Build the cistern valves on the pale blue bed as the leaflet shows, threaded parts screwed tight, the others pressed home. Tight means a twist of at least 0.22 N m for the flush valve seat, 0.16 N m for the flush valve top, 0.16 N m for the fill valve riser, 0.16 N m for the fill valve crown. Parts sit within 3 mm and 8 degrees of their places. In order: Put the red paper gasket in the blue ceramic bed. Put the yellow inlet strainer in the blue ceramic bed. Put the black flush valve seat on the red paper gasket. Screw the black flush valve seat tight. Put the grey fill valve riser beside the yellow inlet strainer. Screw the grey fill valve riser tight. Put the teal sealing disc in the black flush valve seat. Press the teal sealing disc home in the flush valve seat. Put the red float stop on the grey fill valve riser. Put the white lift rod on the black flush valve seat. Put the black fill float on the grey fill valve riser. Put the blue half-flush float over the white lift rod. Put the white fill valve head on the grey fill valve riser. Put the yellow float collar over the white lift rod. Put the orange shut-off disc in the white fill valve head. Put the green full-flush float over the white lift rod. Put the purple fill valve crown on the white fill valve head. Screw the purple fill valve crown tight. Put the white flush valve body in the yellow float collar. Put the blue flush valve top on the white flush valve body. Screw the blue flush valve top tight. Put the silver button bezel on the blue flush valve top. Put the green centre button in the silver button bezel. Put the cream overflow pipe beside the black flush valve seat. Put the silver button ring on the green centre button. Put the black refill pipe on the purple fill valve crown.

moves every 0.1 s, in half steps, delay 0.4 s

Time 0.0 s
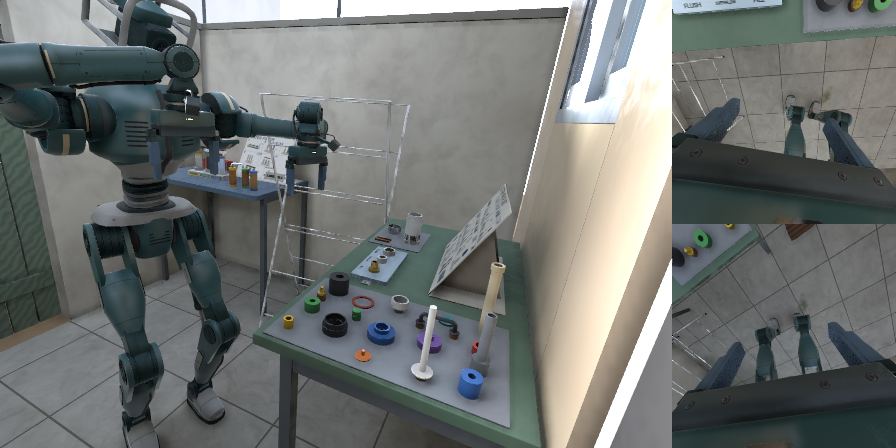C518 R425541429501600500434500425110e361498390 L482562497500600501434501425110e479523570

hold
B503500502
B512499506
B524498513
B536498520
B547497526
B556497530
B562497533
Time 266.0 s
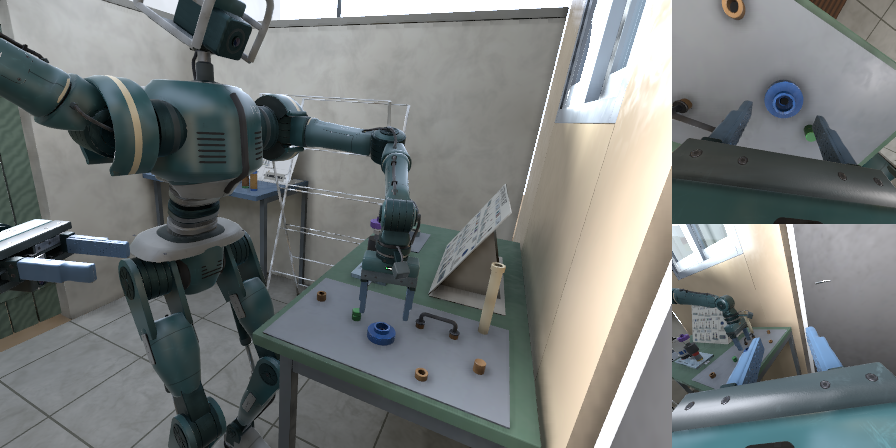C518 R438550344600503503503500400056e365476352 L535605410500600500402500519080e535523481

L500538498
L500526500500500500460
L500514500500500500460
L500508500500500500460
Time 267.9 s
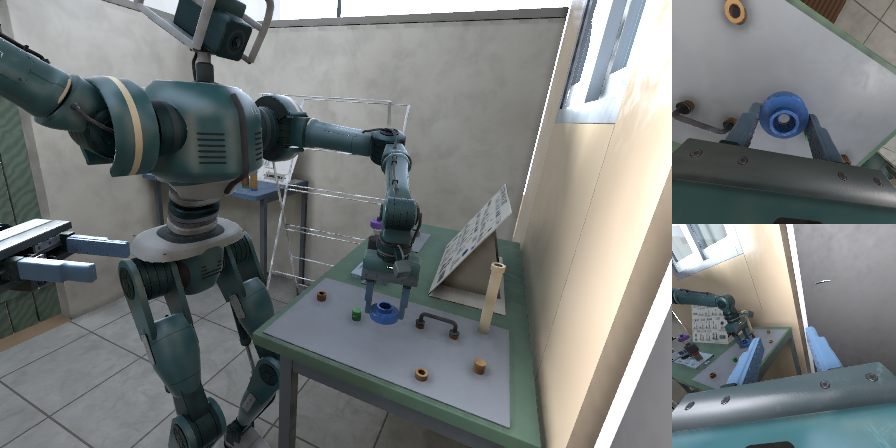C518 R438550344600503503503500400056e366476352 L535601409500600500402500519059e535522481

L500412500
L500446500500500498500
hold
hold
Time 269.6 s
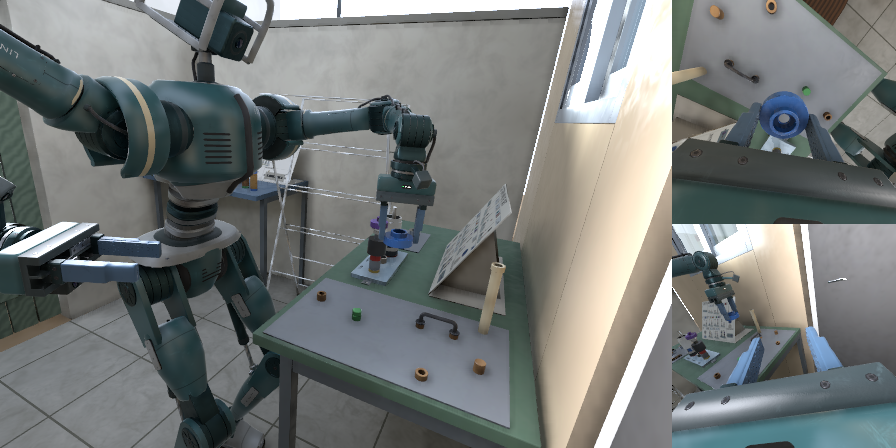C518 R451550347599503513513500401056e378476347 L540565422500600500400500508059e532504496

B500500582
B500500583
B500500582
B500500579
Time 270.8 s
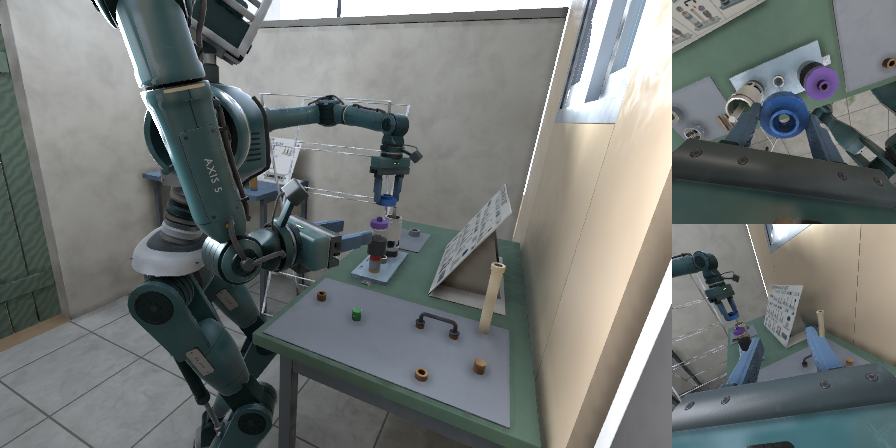C518 R515550390571503570570500429056e456476346 L540565503500600500416500446059e489504558

hold
hold
R513504523500504500524 L519502496500504500500 B500500500
R529508549500508500500 L540506492500510500500
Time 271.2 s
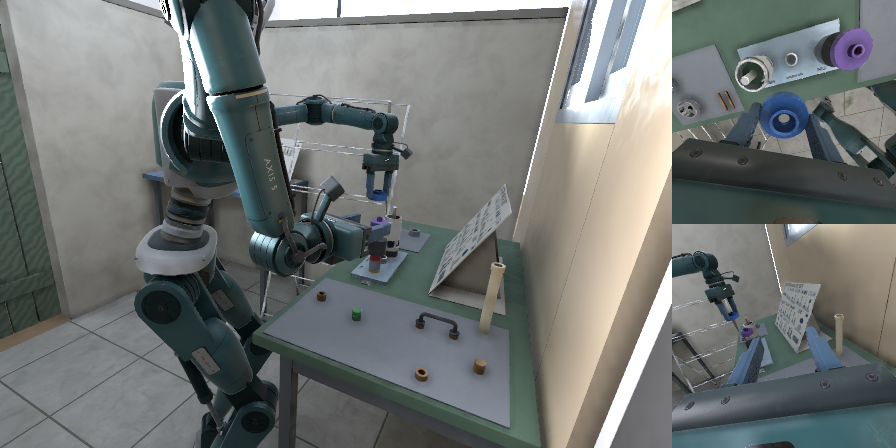C518 R522550400563503577577500437056e468476350 L535565516500600500422500438059e479504565

R542512572500510500500 L566510485500516500500
R548514584500512500500 L581512484500520500500
R548514594500514502500 L575512485500518498500
R545516595500516502500 L558512488500514498500
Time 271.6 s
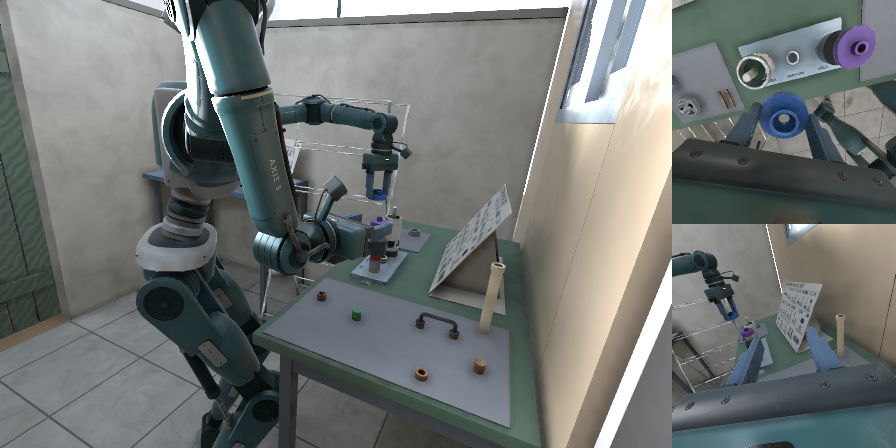C518 R523550402564503577577500436060e469476350 L536565516500600500421500438059e479505564

R536514589500514502500 L532510492500508498500
R532514582498512502500 L513508499
R529512576498512500500
R525512575500512500500 L500502502
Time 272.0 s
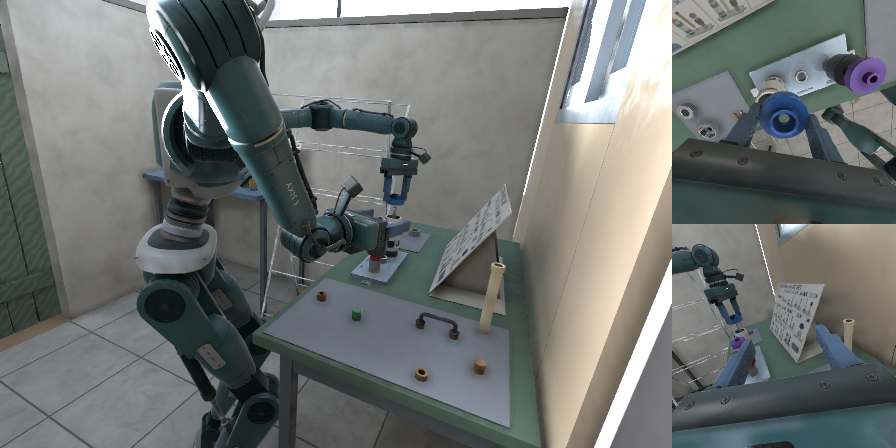C518 R533553419570503571571500430080e470490343 L551568513499600500414499448059e486509551

R525512577500512500500
R522514588500512500500
R522516599498514500500
R519518606498516502500
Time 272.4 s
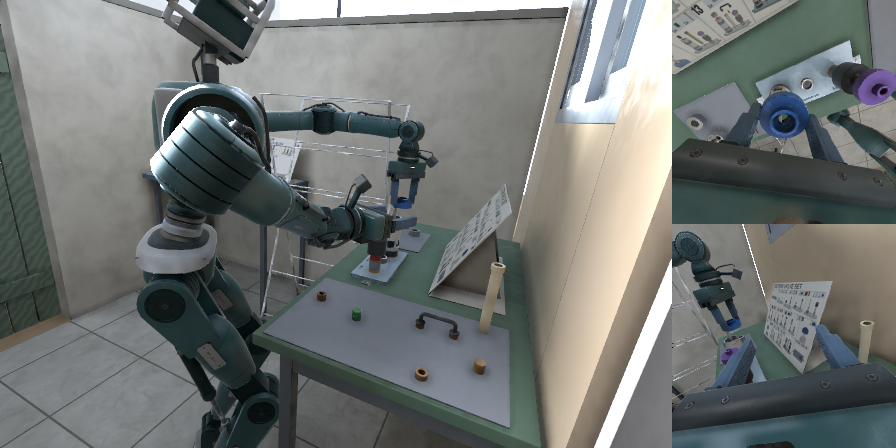C518 R540555436577503564564500423080e471523338 L555569513500600501413500451059e488511547

R514518607498516502500
R508518606500516502500
R504518605500518500500
R499518604500518500500
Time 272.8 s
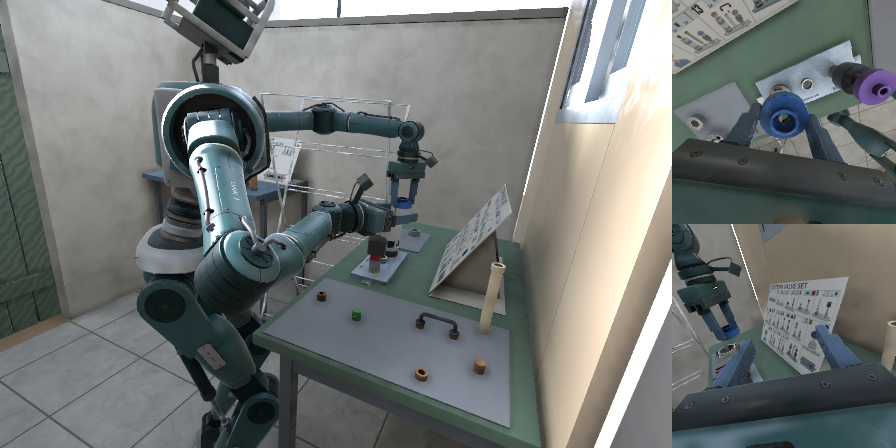C518 R545558454583502556556500417080e476557352 L555569513500600501413500451059e488511547

R493518603500518500500
R485518601500518500500
R479518600500518500500
R472526594500518500500
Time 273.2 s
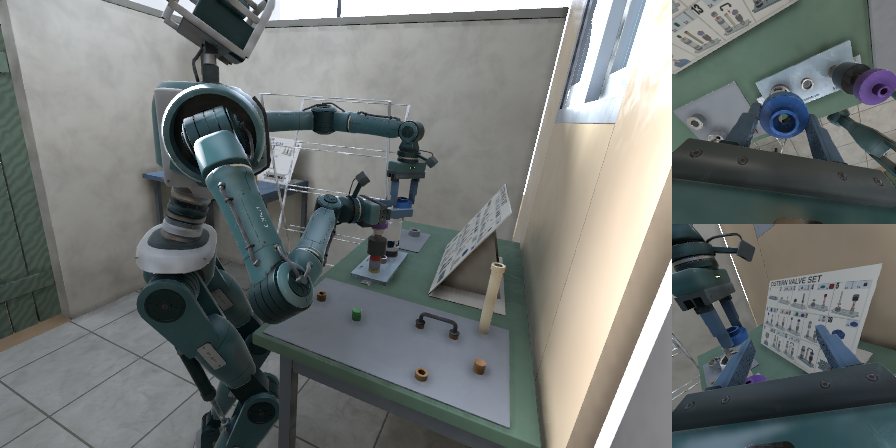C518 R548562476589503545545500411080e485577379 L555569513500600501413500451059e488511547

R469538588500518500500
R470560573500514502500
R473578560500512502500
R479578543500508500500
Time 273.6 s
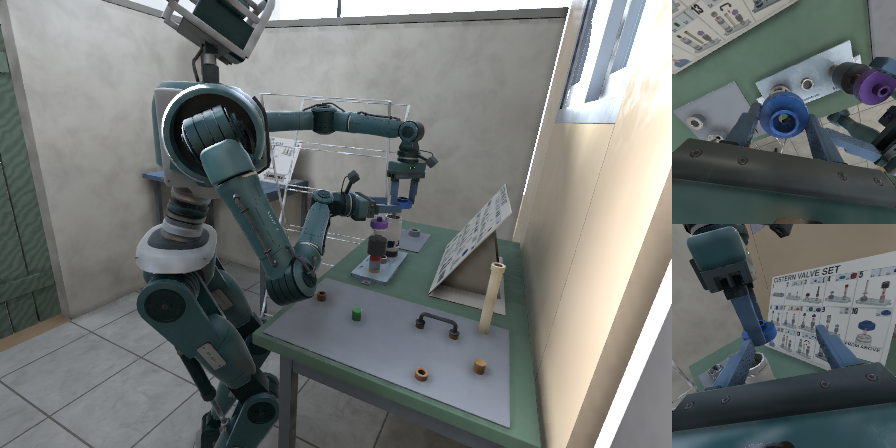C518 R545565497595503532532500405080e484586408 L555569513500600501413500451059e488511547

R483564531500506500500
R490540518e494498519
R496520507
hold
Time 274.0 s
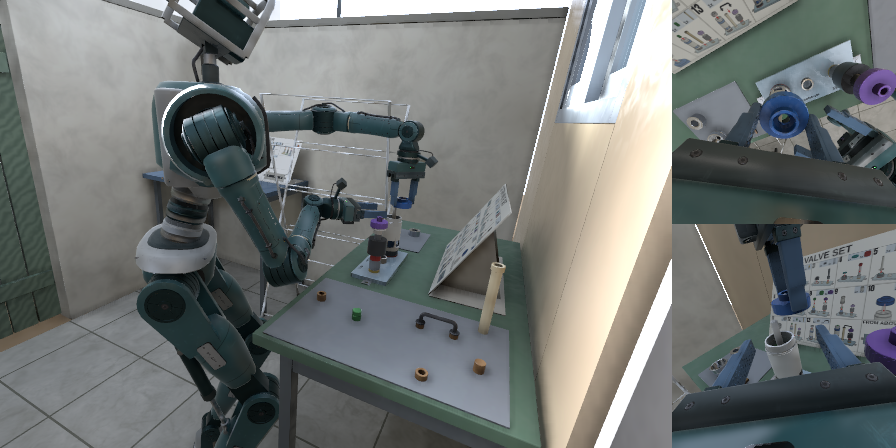C518 R539577513598504521521500402080e477587428 L555569513500600501413500451059e488511547

R500504500
hold
R500500500
hold
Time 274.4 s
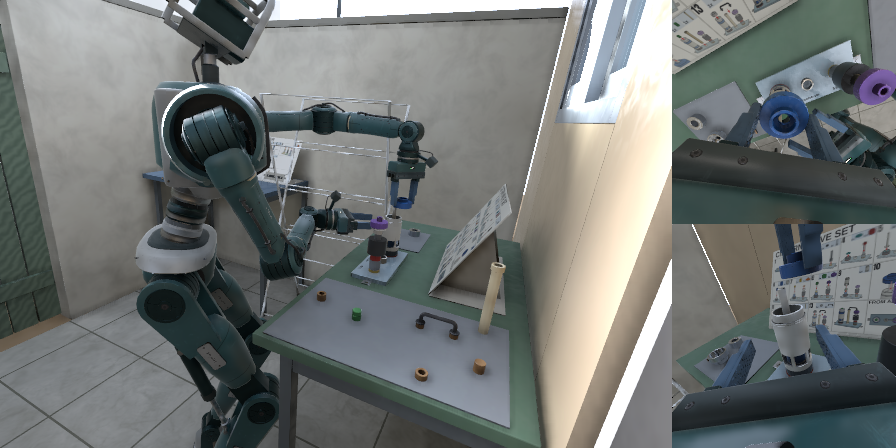C518 R537586518598503518518500402080e474587433 L555569513500600500413500451059e488511547

hold
hold
hold
hold
R513500497 L494500511
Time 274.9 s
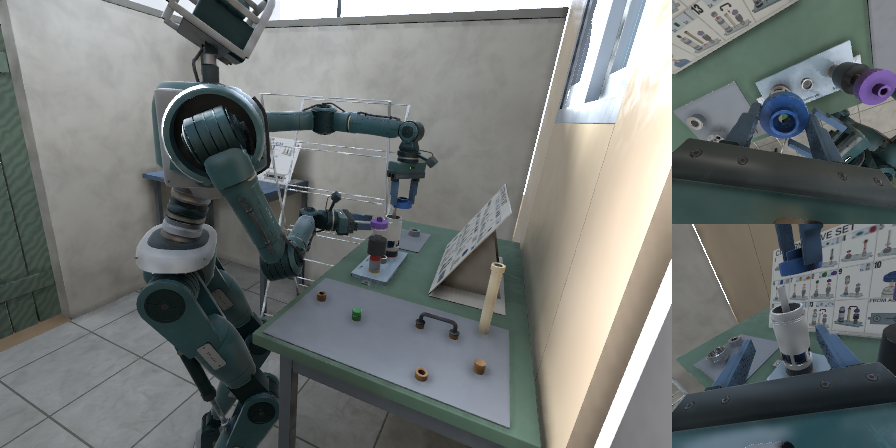C518 R537587517598504519519500402080e474587432 L555569513500600500413500451059e488511547

R530500494 L490502520
R546502497 L486504530e487494532
R555502501 L483506531e485492534
R554502503 L486506528
R550502506 L490506518
R537502508 L496508509
R527500506500500500460 L499512504
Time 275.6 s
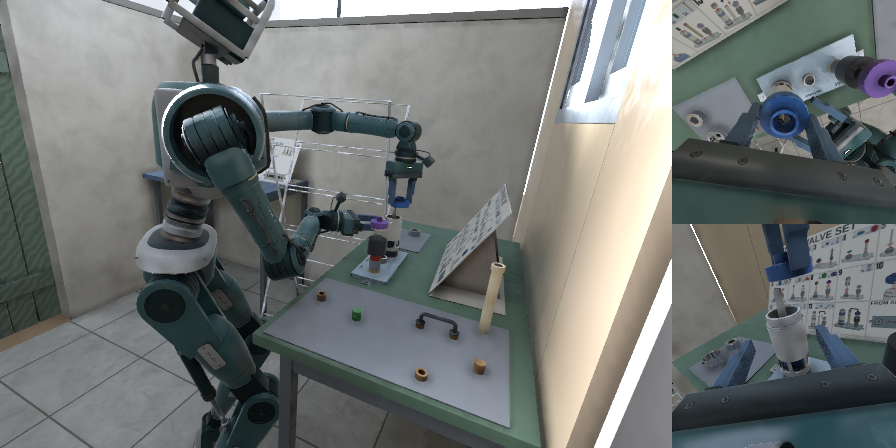C518 R542587517598503519519500402080e477586432 L553570516500600500413500451059e487510551

R516500503500500500460 L500516502
R508500502500500500460 L500516500
R502502500500500500460 L500514500
R500500500500500500460 L500512500
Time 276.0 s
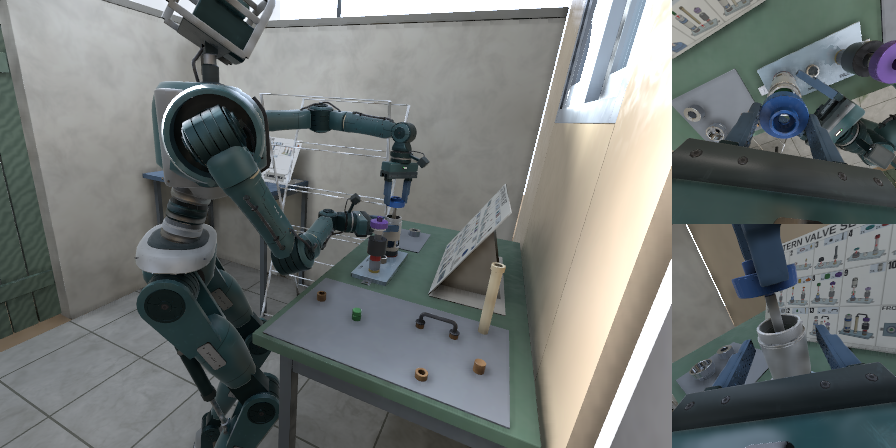C518 R553587518598503519519500402080e481583435 L551571520500600500413500451059e485510555

R500502498500500500490 L500512500
R500502498500500500490 L500510500
R500502498500500500490
hold
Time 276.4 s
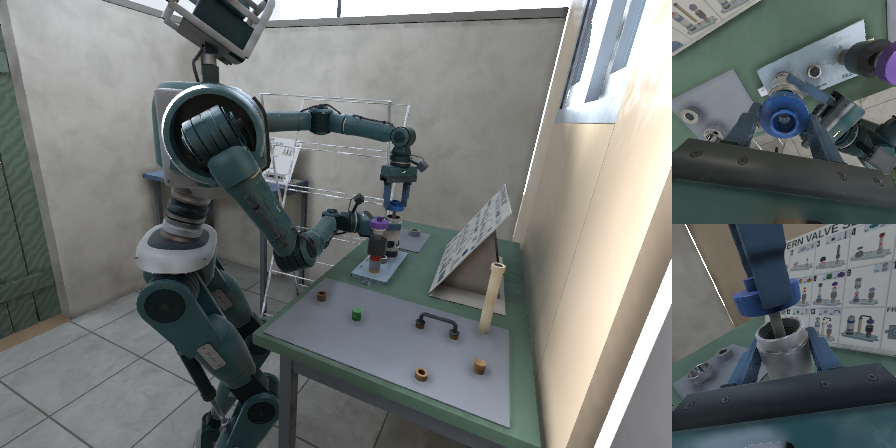C518 R555587519598503519519500402056e482583435 L551574521500600500413500451059e485512555

L500500500
hold
hold
hold
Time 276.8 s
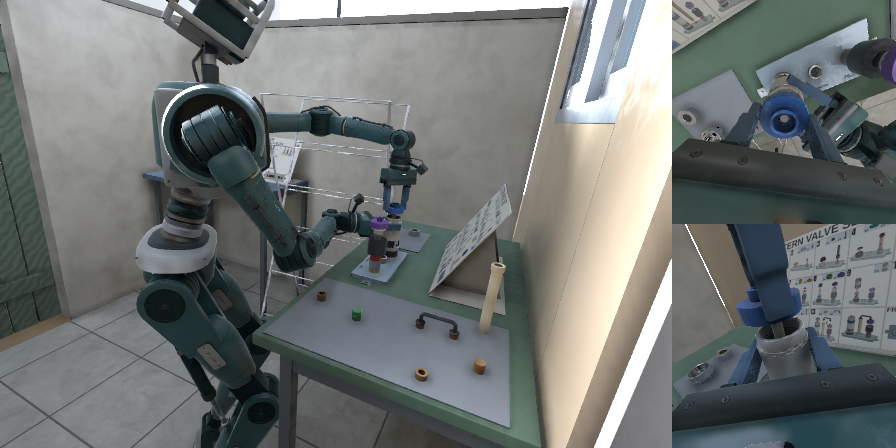C518 R555587519598503519519500402056e482583435 L551576521500600500413500451059e485513555

L500514498
L498528498
L498530498
L500520500
hold
L500506502
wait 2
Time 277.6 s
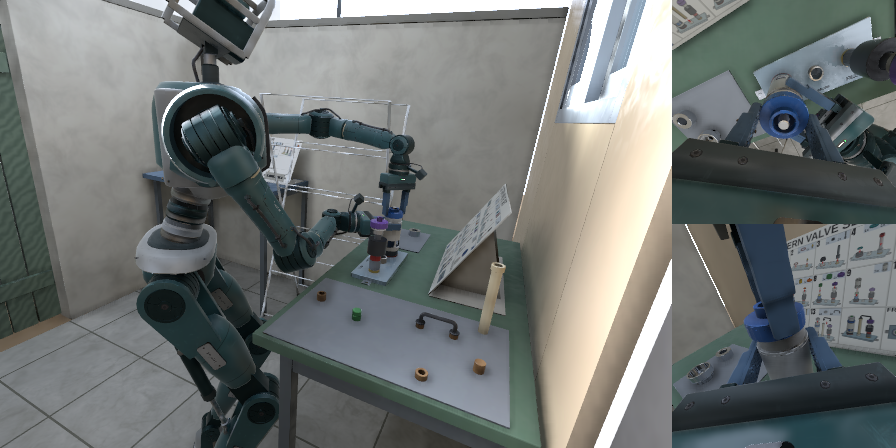C518 R555587519598503519519500402056e482583435 L550581520500600500413500452059e485515555

L500506502500544498500
R500504498 L502506502500590498500e500500500
R500506498 L502506500500610498500
R500508498 L500506500501612496500
R500510498 L500506500499612496500
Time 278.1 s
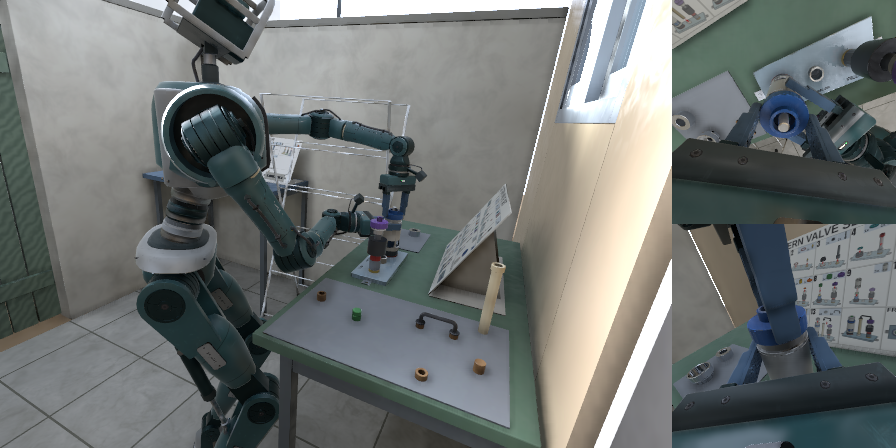C518 R555587519598503519519500402056e482583435 L551581520500600500411500454058e485516555

R500512498 L500506500499614496500e497500505
L500504500499614496500
L500504500499614496500
L500504500498614498500
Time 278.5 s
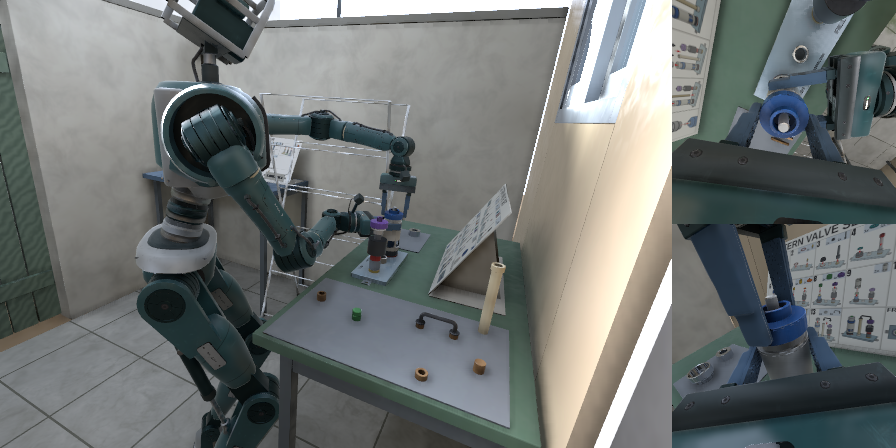C518 R555587519598503519519500402056e482583436 L551581520499600501404499529058e485516555

L498502500496612497500e495500505
L498502500496612497500
R500514498 L498502502498606500500
L498502502498568500500
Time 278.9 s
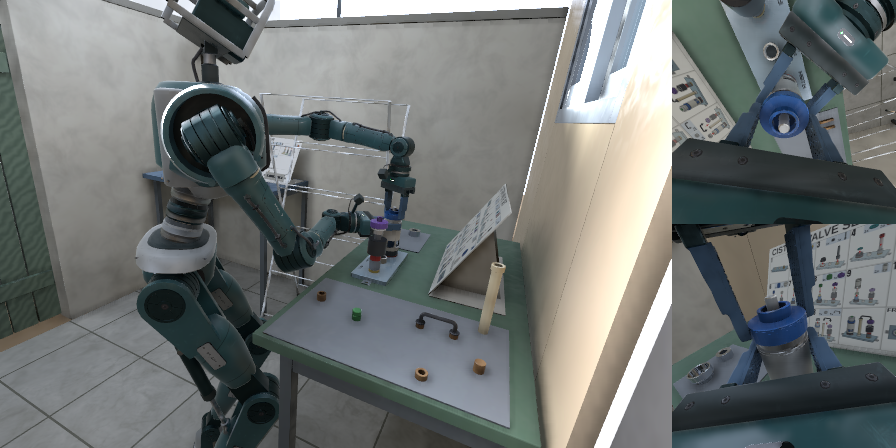C518 R555587519598503519519500402056e482583436 L551581520500600501455499589058e485517555

L498500502498528502500
hold
hold
L498502502498500502511
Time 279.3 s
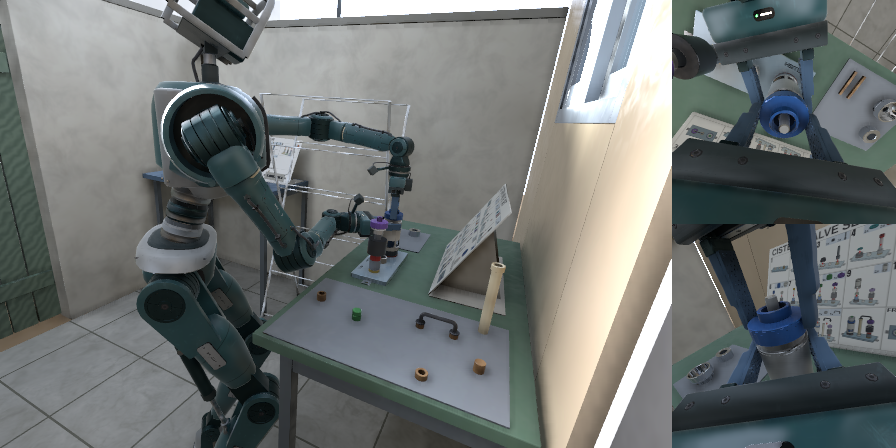C518 R555587519598503519519500402056e482583436 L551582520501600501528499596058e485517555

hold
hold
L500500500500500502500
L502500500500492502500
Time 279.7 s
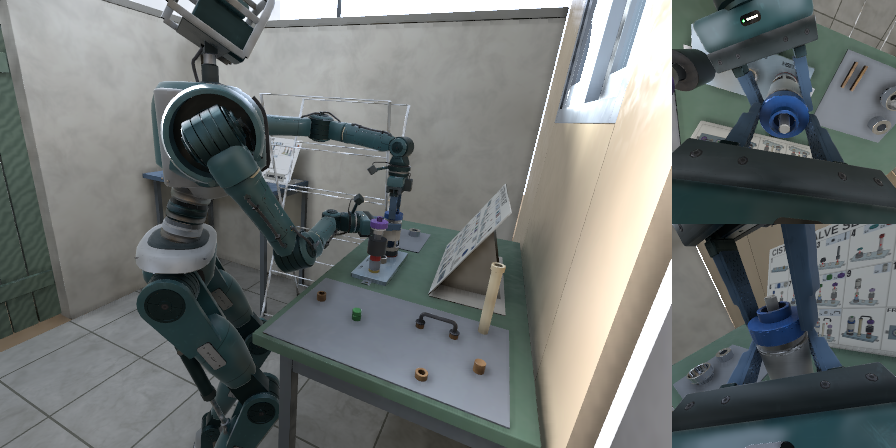C518 R555587519598502519519500402056e482583436 L551582520501600501533499594058e485518556

L502500500500454502500
L502500500500412502500e502494500
L502500500500390502500
L502500500500388502500
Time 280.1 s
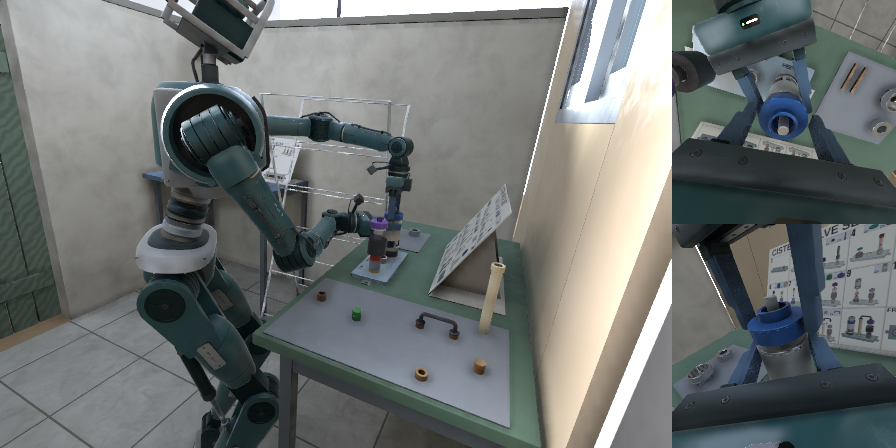C518 R555587519598502519519500402056e482583436 L550582520500600500532500595069e485518556

Re498504500 L500502500500386502500e500494498
L502502502500386502500
L502500500499386504500
L502500500499386504500e501494496
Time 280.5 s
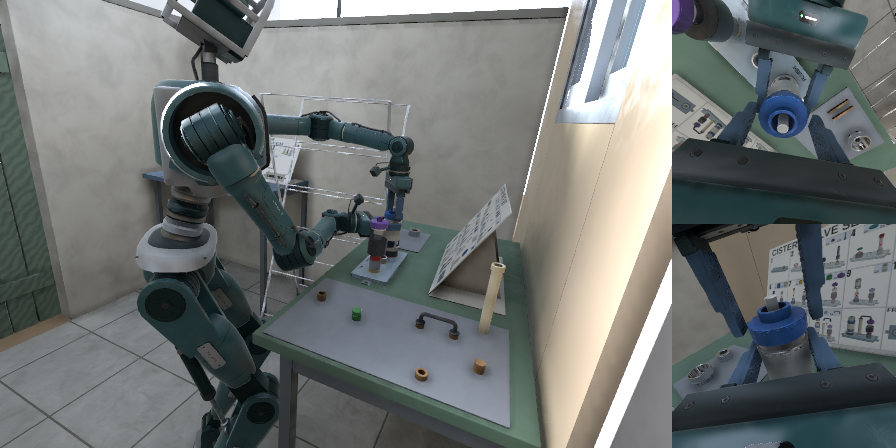C518 R555587519598502519519500402056e482582436 L550581520500600500472500596069e485517556

L500500500499386504500
L502500500500386502500
L502502500500386502500e500498500
L502502500500386502500
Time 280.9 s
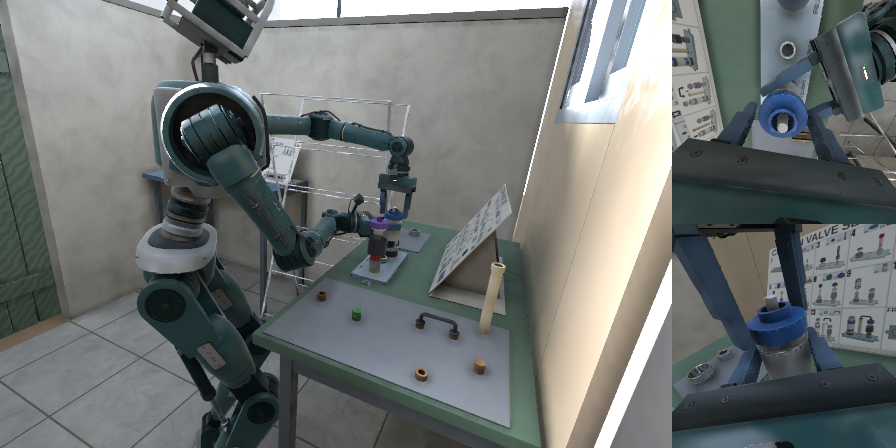C518 R555587519598502519519500402056e482582436 L550581520500600500410500544069e485517556

L500502500499386504500e500492498
L500502500499386504500
L502502500500386502500
L502500500500386502500e500496500
